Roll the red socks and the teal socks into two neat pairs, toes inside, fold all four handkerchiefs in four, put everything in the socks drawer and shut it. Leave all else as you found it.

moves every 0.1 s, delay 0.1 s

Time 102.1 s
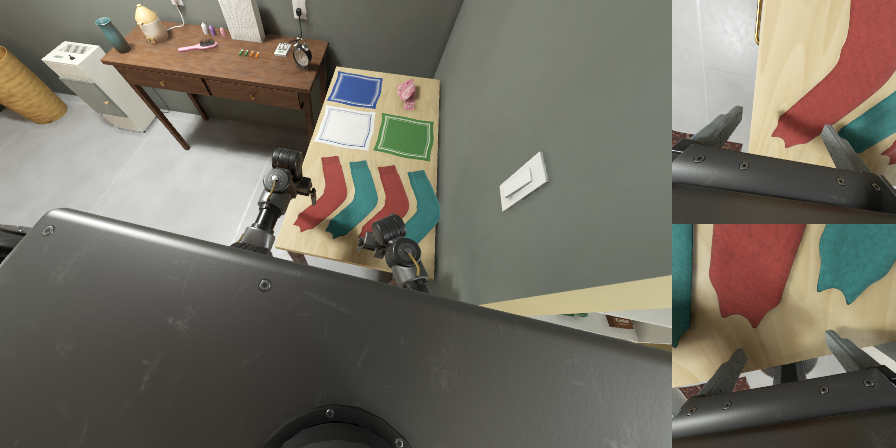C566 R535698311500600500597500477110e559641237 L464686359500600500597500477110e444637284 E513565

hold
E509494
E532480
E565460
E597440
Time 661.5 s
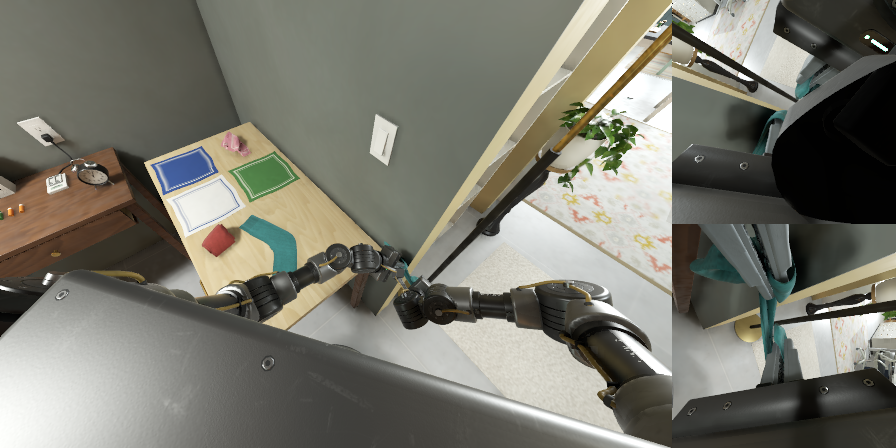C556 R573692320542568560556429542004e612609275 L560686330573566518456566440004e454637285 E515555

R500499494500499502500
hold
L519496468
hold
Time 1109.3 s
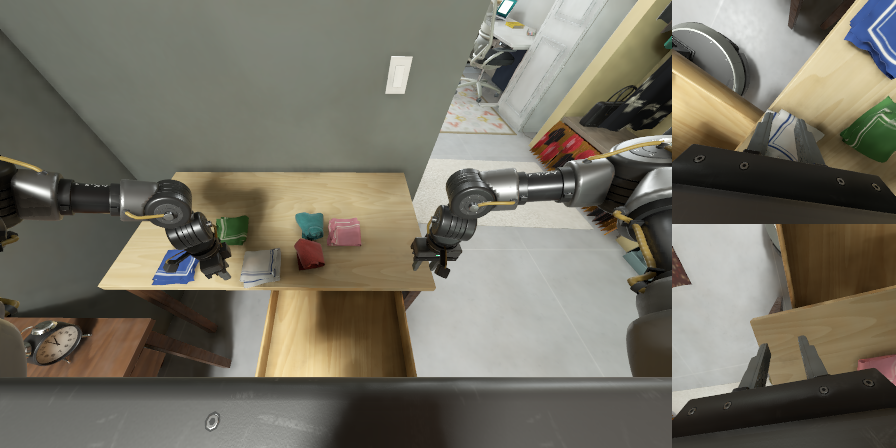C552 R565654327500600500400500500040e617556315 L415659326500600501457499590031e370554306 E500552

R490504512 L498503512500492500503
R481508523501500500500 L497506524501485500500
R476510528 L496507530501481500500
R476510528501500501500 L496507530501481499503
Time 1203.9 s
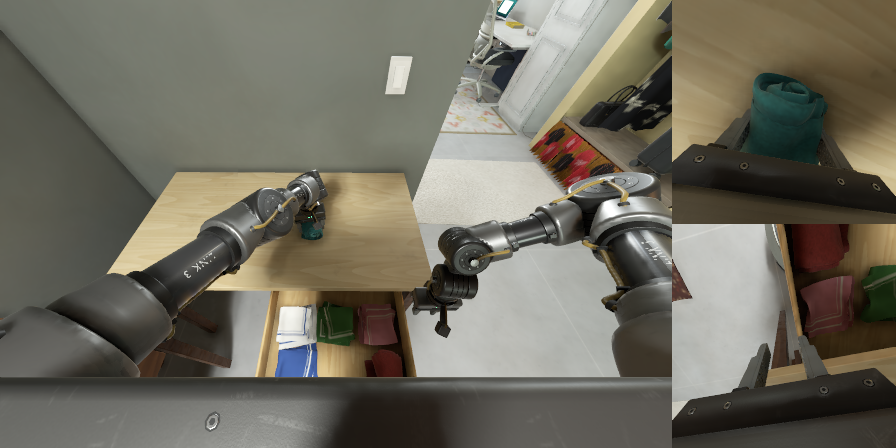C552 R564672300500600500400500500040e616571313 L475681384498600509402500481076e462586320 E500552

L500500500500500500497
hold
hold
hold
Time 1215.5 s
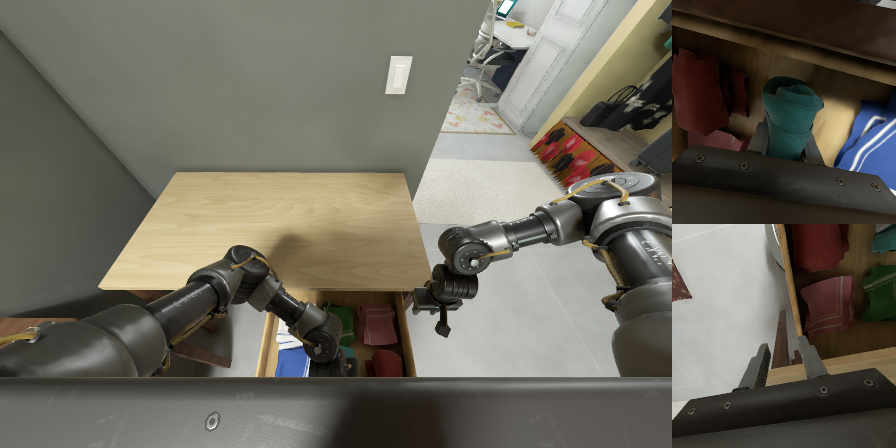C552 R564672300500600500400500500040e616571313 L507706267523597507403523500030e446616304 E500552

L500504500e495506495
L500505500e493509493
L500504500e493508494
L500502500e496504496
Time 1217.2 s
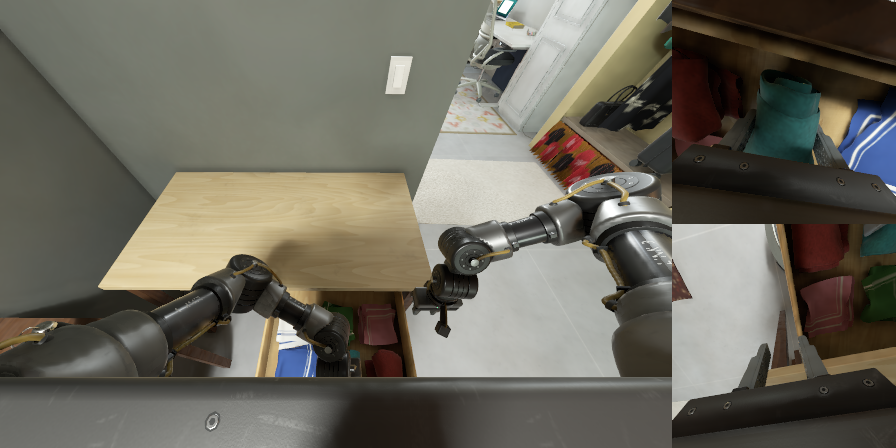C552 R564672300500600500400500500040e616571313 L506708267514599507401514500081e448619300 E500552

L499500500500500504510
L499500500500500504500
L497499500500500504504
L498494499500500503500
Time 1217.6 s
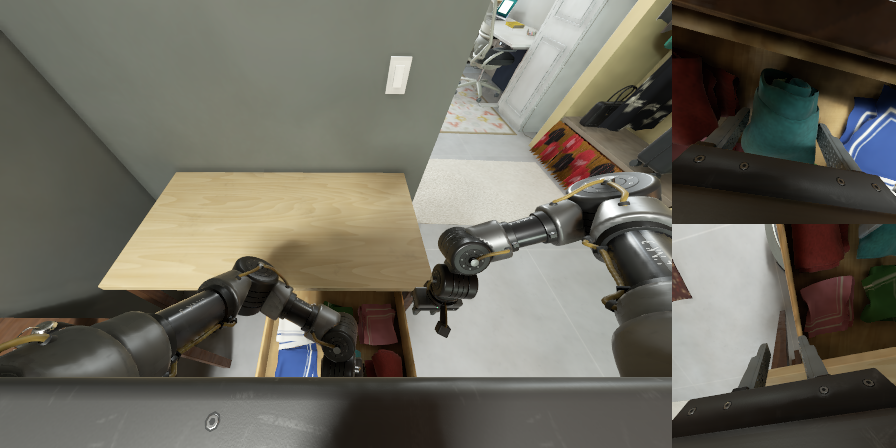C552 R564672300500600500400500500040e616571313 L506708268508599507400508500095e451619300 E500552

L499489499500500503505
L499486500
L499485501500500502500
L499483503500500503500e514488508
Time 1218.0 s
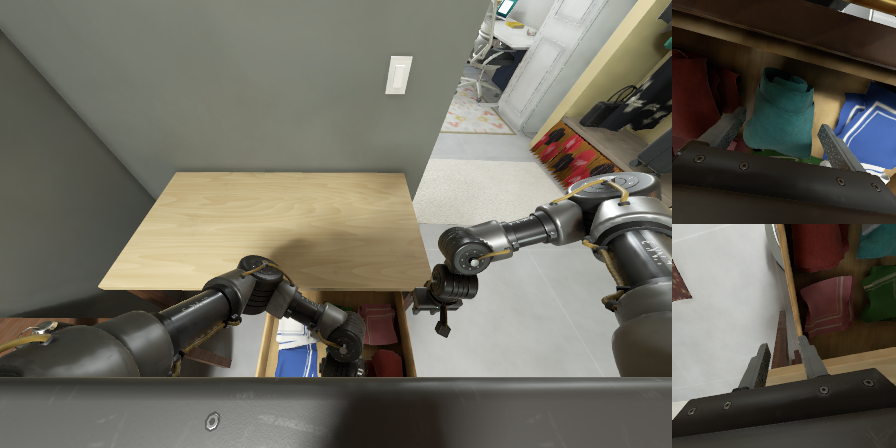C552 R564672300500600500400500500040e616571313 L505703267505600507400505500100e455618300 E500552

L500480505e519480513
L500479506500500502500e519475516
L499479506500500502500e519473515
L500478505500500502500e519473514
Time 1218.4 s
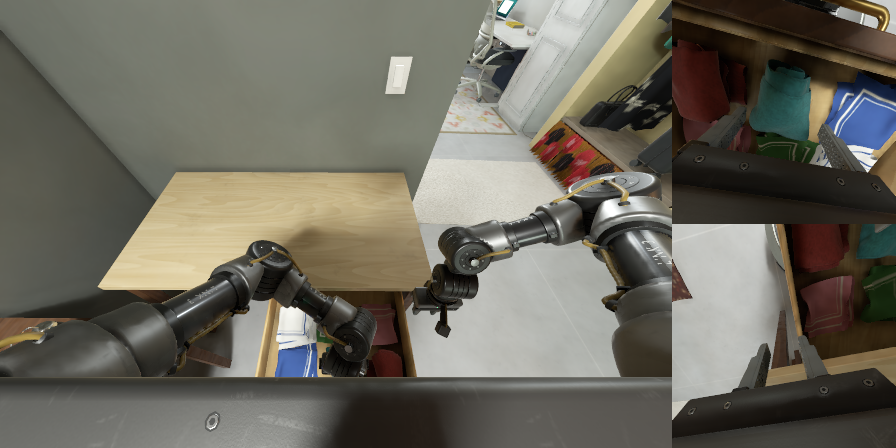C552 R564672300500600500400500500040e616571313 L505694270502600507400502500100e462608306 E500552

L499479505500500502500e518473513
L499488503e511483508
L500496501
hold
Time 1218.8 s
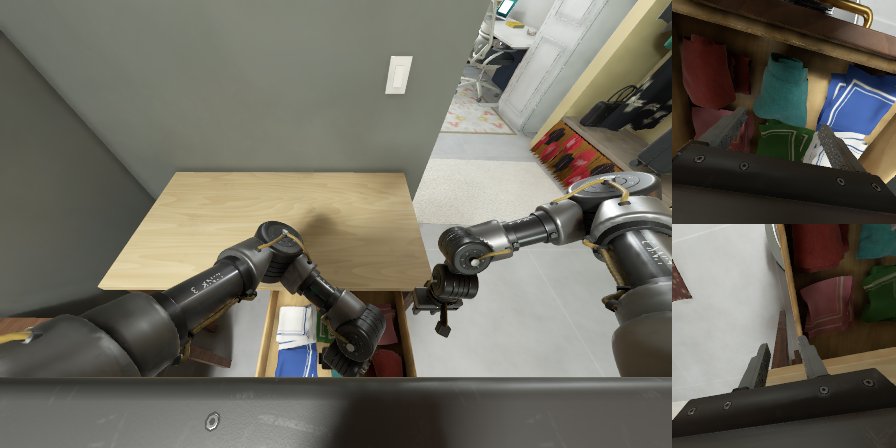C552 R564671300500600500400500500040e616571313 L505688271500600507400500500100e467601310 E500552

hold
hold
L489491511500500500490e494482513
L478482522499500500480e483470524
L474478528e472470527
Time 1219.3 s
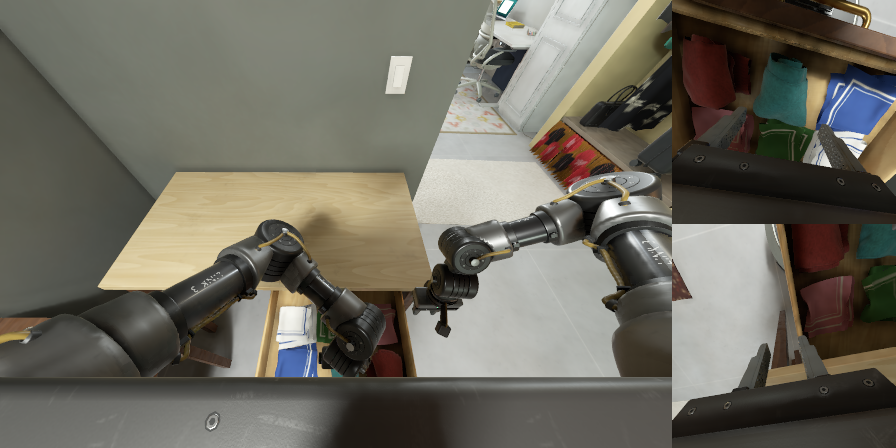C552 R564672300500600500400500500040e616571313 L502686274500600507400500500100e464595315 E500552

L472480526498500500475e469471524
L465484523e463475521
L456489521499500500490e452481518
L453492520e445486513
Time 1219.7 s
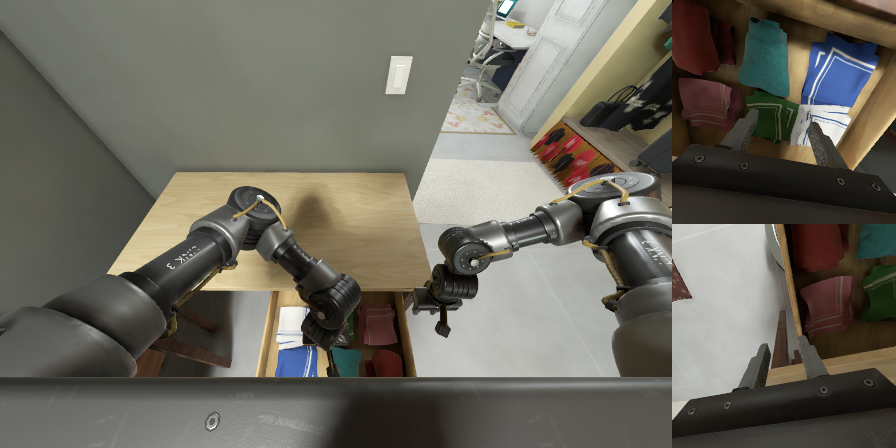C552 R564672300500600500400500500040e616571313 L491679283500600505400500500070e454586322 E500552

L452492520499500500490
L452492519
L452492519499500501497
L454494515
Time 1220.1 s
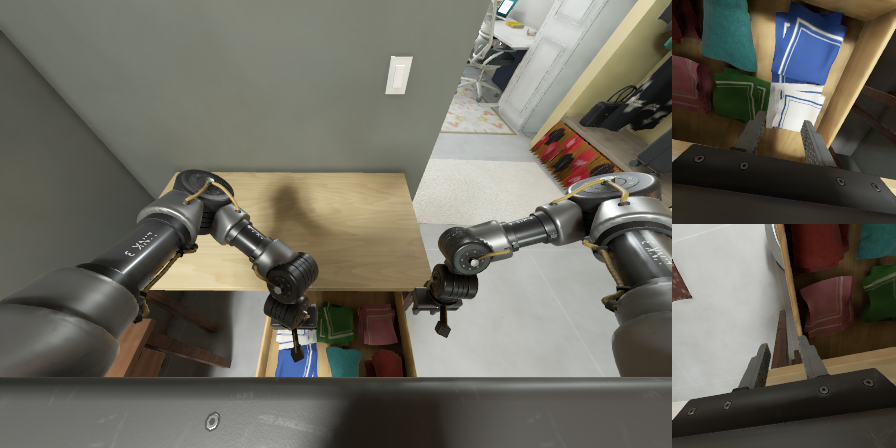C552 R564672300500600500400500500040e616571313 L469675293501600504400501500047e423579326 E500552

L456496510498500500497
L456496507
L456496508498500500496
L457496508e448485482
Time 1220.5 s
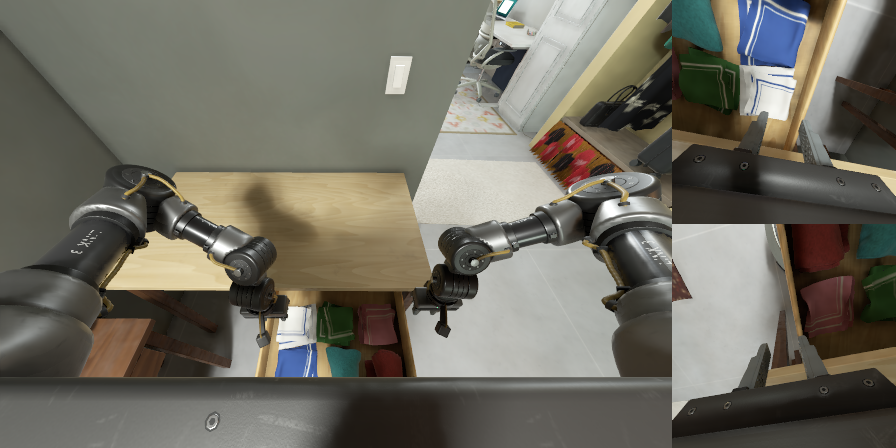C552 R564672300500600500400500500040e616571313 L450673297500600502400500500040e398574321 E500552

L460496507499500500500e453486480
L475497504499500500500e470491486
L491499501e489498494
L499500501e499500499
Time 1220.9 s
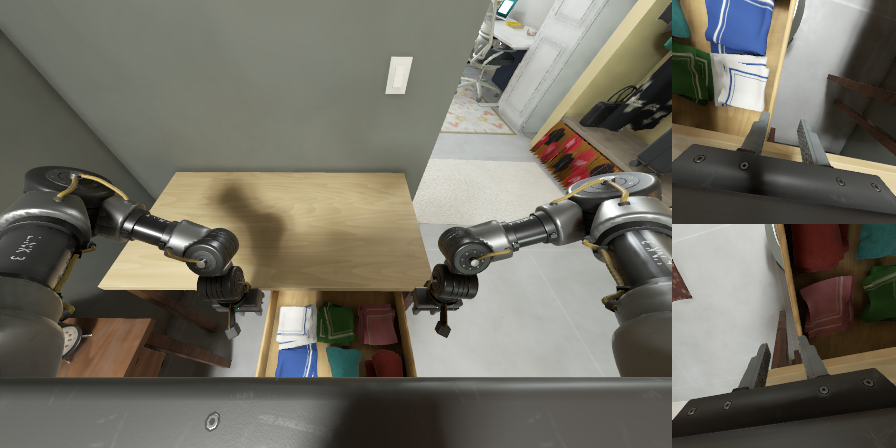C552 R564671300500600500400500500040e616571313 L437671300500600500400500500040e386570315 E500552

Le501499501
hold
hold
R493504487501500500490
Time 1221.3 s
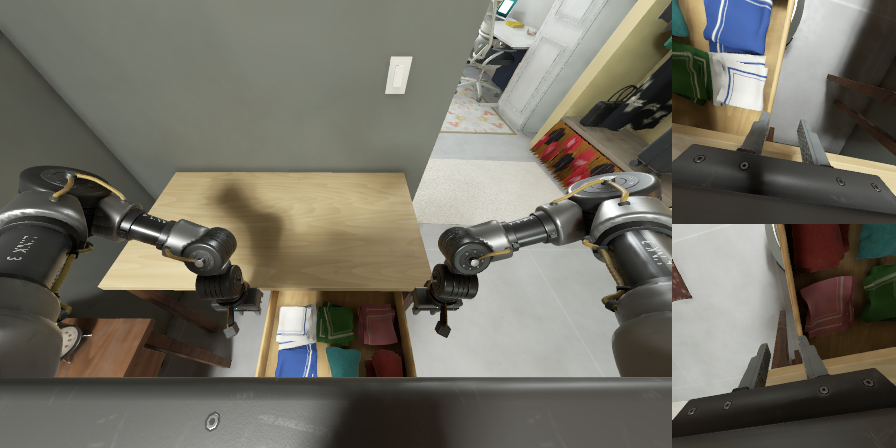C552 R564671300500600500400500500040e616571313 L436671300500600500400500500040e385570315 E500552

R487510474502500500480
R484512468503500500500
R484512468503500500489
R484512468502500500500
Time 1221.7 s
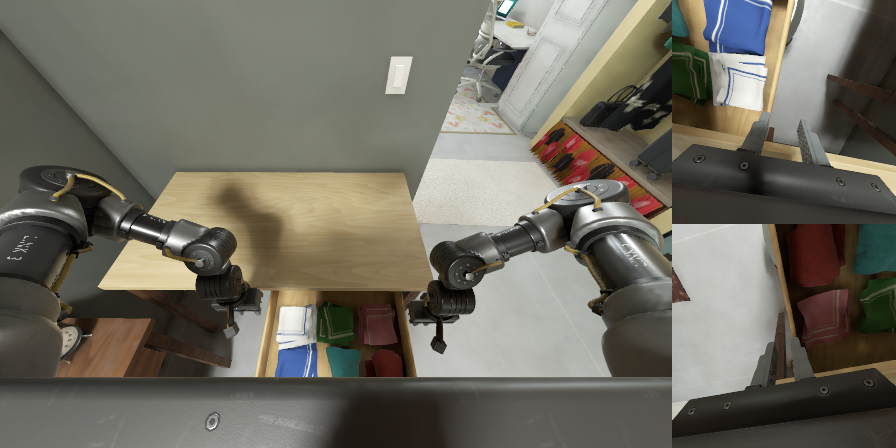C552 R559675292500600502400500500020e610578315 L436671300500600500400500500040e385570315 E500552

R484513468502500500497
R486516469
R487521468501500500495
R488523469
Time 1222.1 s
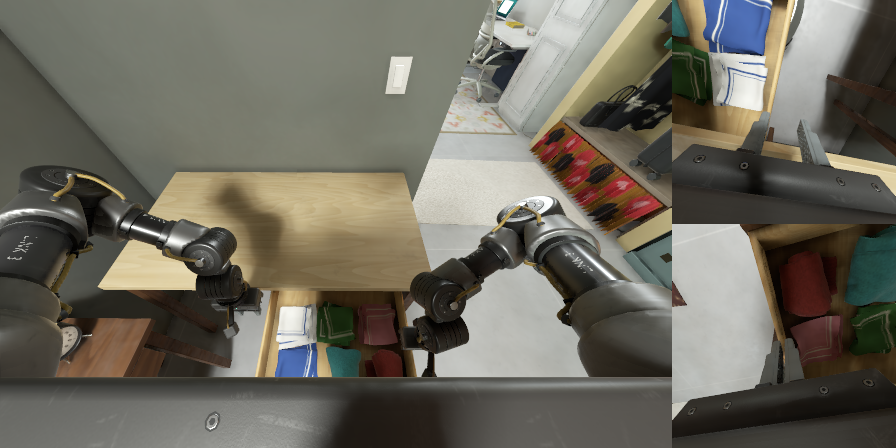C552 R552682277500600505400500500000e593595315 L436671300500600500400500500040e386570315 E500552

R489523470
R493522480
R497521492e515520481
R501521498e528517477
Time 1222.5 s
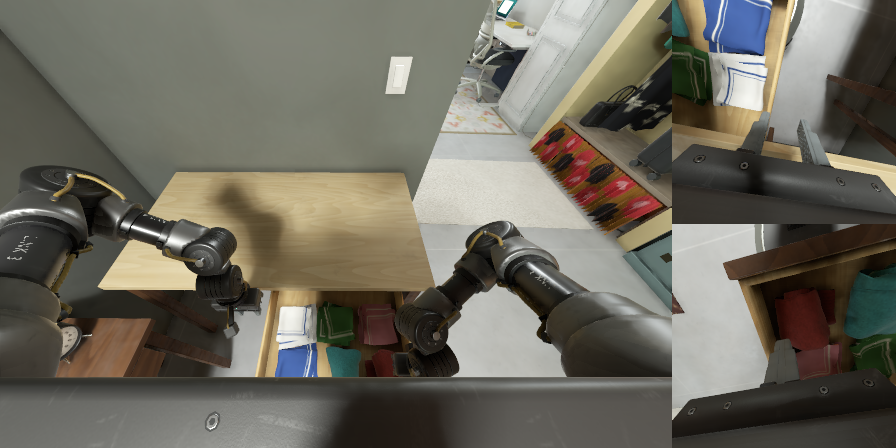C552 R549691267500600506400500500000e590606309 L437671300500600500400500500040e386570315 E500552

R502520499e526514479
R501516500
R499512501
R498509501
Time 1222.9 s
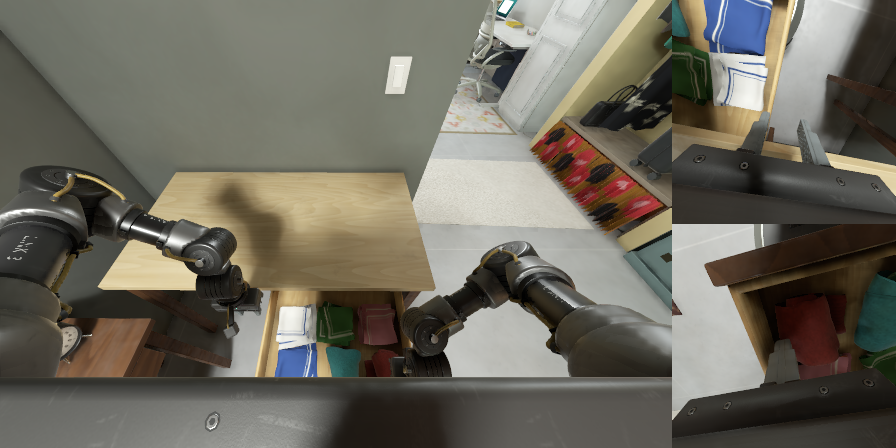C552 R549699266500600506400500500000e596611302 L436671300500600500400500500040e385570315 E500552

R498508500
R496506499
R493502499
R491500500
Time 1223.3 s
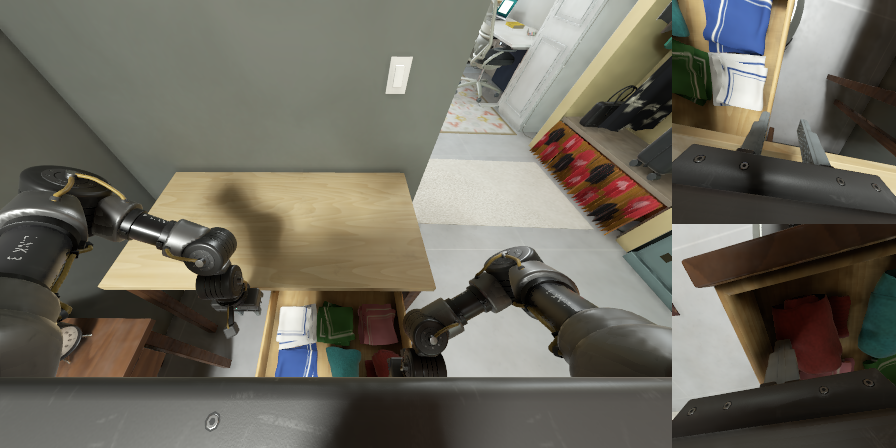C552 R547702266500600506400500500000e596612301 L436671300500600500400500500040e385570315 E500552

R491499500
R492500500
R492500500
R492500500
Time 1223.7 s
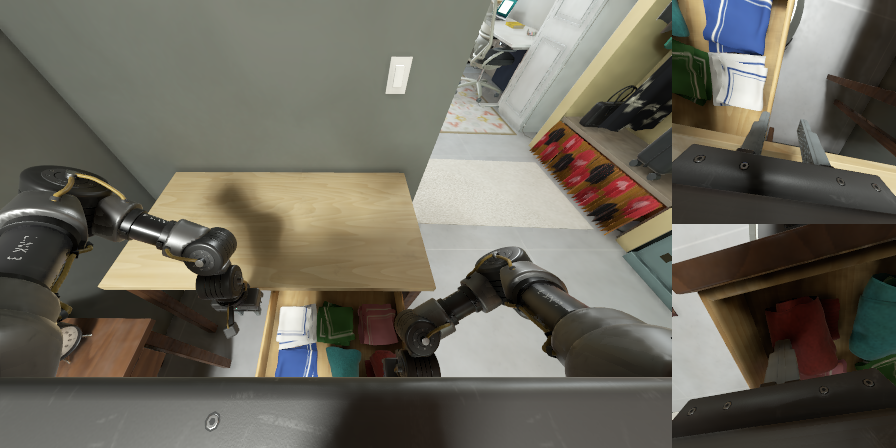C552 R544702266500600506400500500000e592613302 L436671300500600500400500500040e386570315 E500552

R492499500
R491499500
R491500500
R492500500
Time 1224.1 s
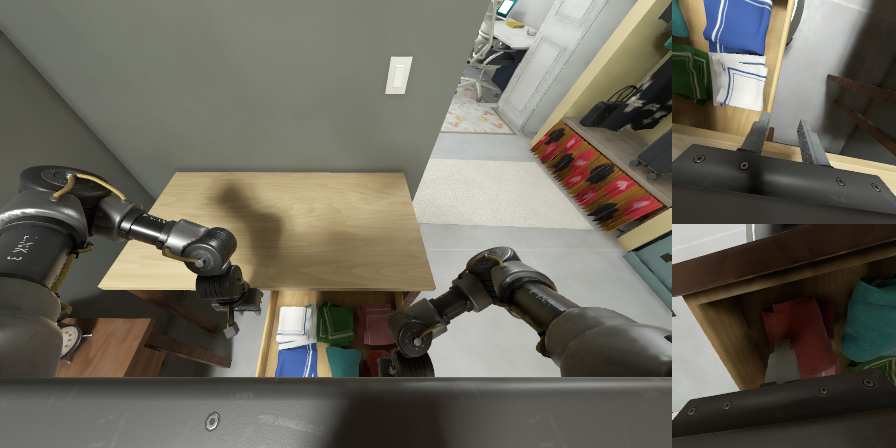C552 R540702266500600506400500500000e587615303 L436671300500600500400500500040e386570315 E500552

R493499500
R495500500
R498500499
hold
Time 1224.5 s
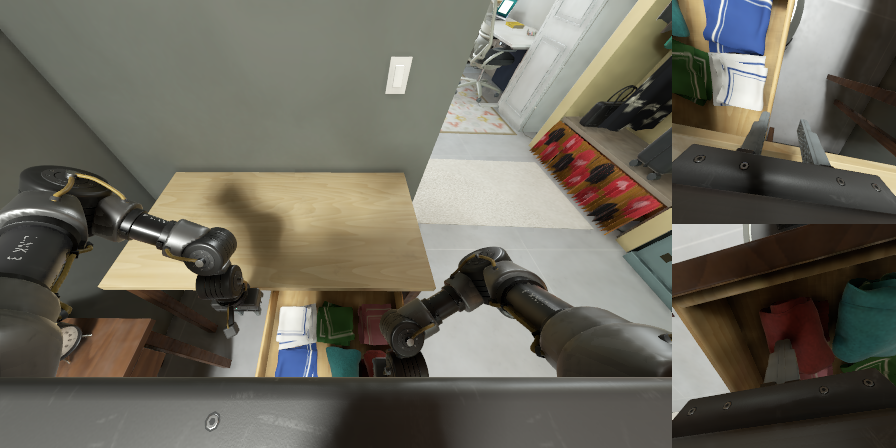C552 R538702266500600506400500500000e584615303 L436671300500600500400500500040e386570315 E500552

hold
R500500500
R499497500
R499493501
R498489501
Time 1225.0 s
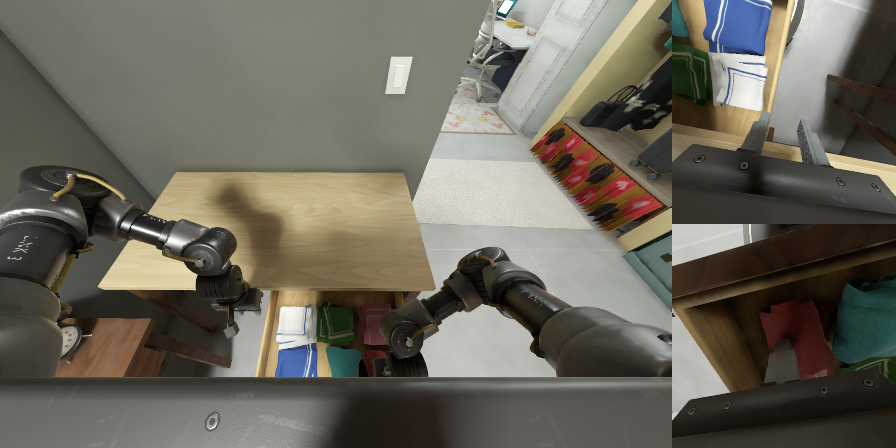C552 R537701266500600506400500500000e583615304 L436671300500600500400500500040e386570315 E500552

R498487502
R495483506e482487515
R490477513e475479522
R482481520e475479521
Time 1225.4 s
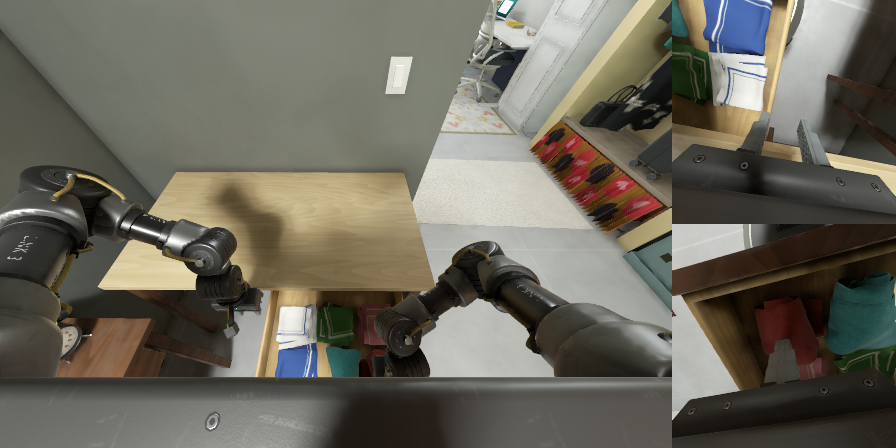C552 R536694268499600506400499500000e576610310 L436671300500600500400500500040e385570315 E500552

R474494523
R470504524
R468507523
R468507523501500500500
